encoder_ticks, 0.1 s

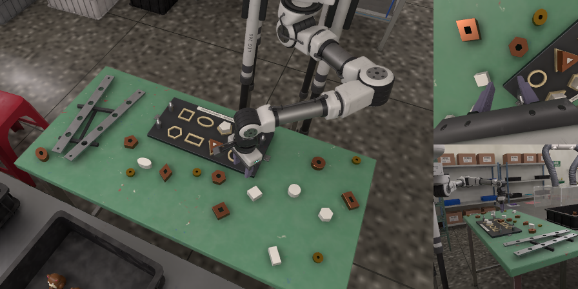R joints -42 98 94 113 -96 -83 -24, 685 -109 82, 0 0 -100, -72 -70 0, 49. Torso joints 616. Base. Camera 1272 -88 1023, -57 -10 -81, -18 98 0
1566,3166,3118,3330,956,1102,1778,49,616,0,0,2048

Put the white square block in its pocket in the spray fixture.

1542,3156,3132,3272,965,1105,1860,49,615,0,0,2048
